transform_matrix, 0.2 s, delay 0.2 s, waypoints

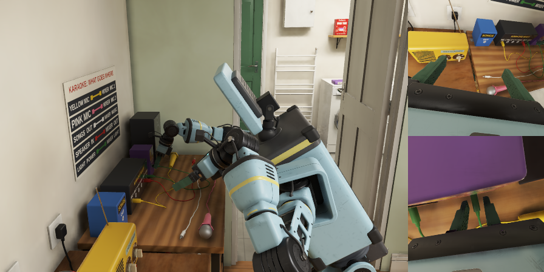R 650 -447 56, 40 1 -92, 0 -100 -1, 29. L 400 274 310, 73 -34 -59, -36 -93 9, 110. Base. Camera 279 1220 725, 7 -95 -29, -100 -7 -1
right matrix: 0.918 0.004 0.396 0.650 -0.001 -1.000 0.013 -0.447 0.396 -0.012 -0.918 0.056; gripper: 0.029
left matrix: 0.579 -0.359 0.732 0.400 -0.143 -0.929 -0.343 0.274 0.802 0.094 -0.589 0.310; gripper: 0.110
base: 0.000 0.000 0.000

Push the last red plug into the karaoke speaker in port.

right matrix: 0.918 0.003 0.396 0.647 -0.003 -1.000 0.012 -0.448 0.396 -0.012 -0.918 0.068; gripper: 0.032
left matrix: 0.579 -0.359 0.732 0.401 -0.143 -0.929 -0.343 0.274 0.802 0.094 -0.589 0.310
